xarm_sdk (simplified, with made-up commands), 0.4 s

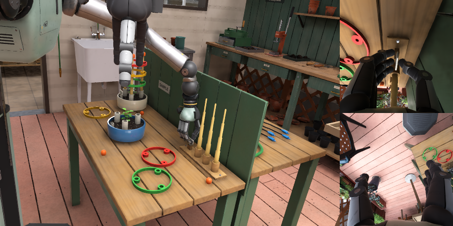R 386 -405 1238, 0 0 -100, 0 100 0, 126, tips 0 -75 145, 23 74 147, 0 74 147, -23 74 147. L 661 184 786, 9 -19 -98, 91 42 0, 9, tips 0 14 145, 23 -13 147, 0 -13 147, -23 -13 147. Base. Camera 404 -933 1363, 12 92 -38, 99 -10 10
right.set_servo_cartesian([385.6, -405.0, 1237.5, 179.9, -0.1, 180.0])
right.set_gripper_position(850)
right.move_thumb(0.0, -75.3, 145.1)
right.move_index(23.0, 73.6, 146.7)
right.move_middle(0.0, 73.6, 146.7)
right.move_ring(-23.0, 73.6, 146.7)
left.set_servo_cartesian([660.7, 184.5, 786.3, 179.7, 12.3, 114.6])
left.set_gripper_position(58)
left.move_thumb(0.0, 13.8, 144.8)
left.move_index(23.0, -12.5, 146.5)
left.move_middle(0.0, -12.5, 146.5)
left.move_ring(-23.0, -12.5, 146.5)
base.move(0.0, 0.0, 0.0)

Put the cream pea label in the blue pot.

right.set_servo_cartesian([385.6, -405.0, 1237.5, 179.9, -0.2, 180.0])
left.set_gripper_position(0)
left.move_thumb(0.0, 6.2, 145.0)
left.move_index(23.0, -5.0, 146.7)
left.move_middle(0.0, -5.0, 146.7)
left.move_ring(-23.0, -5.0, 146.7)
base.move(-0.1, 0.0, 0.0)
